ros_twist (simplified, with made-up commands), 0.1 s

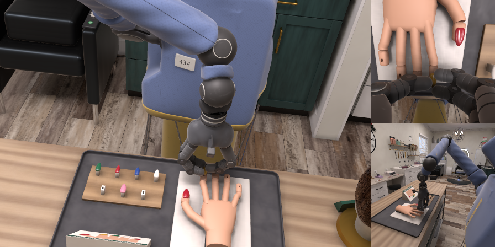R 513 74 53, 0 -1 -100, 9 -100 1, 0, tips 0 -13 158, 15 10 160, -15 9 160. Base. Camera 1332 110 936, -74 -9 -66, -19 98 8

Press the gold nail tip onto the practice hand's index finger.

twist: {linear: {x: 0.000, y: -0.002, z: -0.027}, angular: {x: 0.00, y: 0.00, z: 0.00}}
gripper: {position: 0.000}
thumb: {thumb_x: 0.000, thumb_y: 0.000, thumb_z: 0.000}
index: {index_x: 0.000, index_y: 0.000, index_z: 0.000}
middle: {middle_x: 0.000, middle_y: 0.000, middle_z: 0.000}
cmd_vel: {linear: {x: 0.000, y: 0.000}, angular: {z: 0.00}}
